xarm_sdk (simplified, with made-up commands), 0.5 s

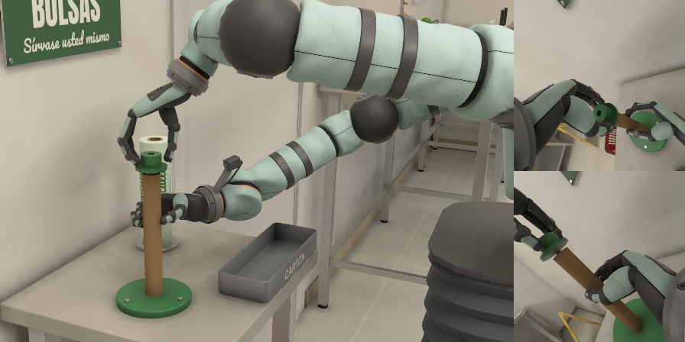R 591 190 137, -18 98 0, 98 18 0, 22, tips 13 20 104, 17 55 105, 3 55 105. L 589 190 238, 0 0 -100, -79 -62 0, 35, tips 9 -16 104, 18 -63 105, 3 -63 105. Base. Camera 74 1046 519, 36 -89 -29, -92 -38 2
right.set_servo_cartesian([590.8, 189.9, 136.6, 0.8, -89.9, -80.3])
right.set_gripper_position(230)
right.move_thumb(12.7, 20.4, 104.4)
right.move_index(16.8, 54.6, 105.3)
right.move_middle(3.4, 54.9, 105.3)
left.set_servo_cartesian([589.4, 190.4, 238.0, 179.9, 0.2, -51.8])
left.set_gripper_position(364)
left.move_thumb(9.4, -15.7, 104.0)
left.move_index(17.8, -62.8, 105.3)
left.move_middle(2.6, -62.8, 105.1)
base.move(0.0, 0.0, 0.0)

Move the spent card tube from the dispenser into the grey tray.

right.set_servo_cartesian([591.1, 189.9, 136.1, -39.6, -89.9, -39.9])
right.set_gripper_position(77)
right.move_thumb(13.5, 34.9, 100.6)
right.move_index(17.3, 46.0, 102.8)
right.move_middle(3.6, 50.5, 103.8)
left.set_servo_cartesian([587.4, 190.4, 237.1, 179.6, -0.1, -109.3])
left.set_gripper_position(371)
left.move_thumb(11.4, -15.7, 104.0)
left.move_index(17.3, -63.5, 105.3)
left.move_middle(3.6, -63.7, 105.2)
base.move(0.0, -0.1, 0.0)
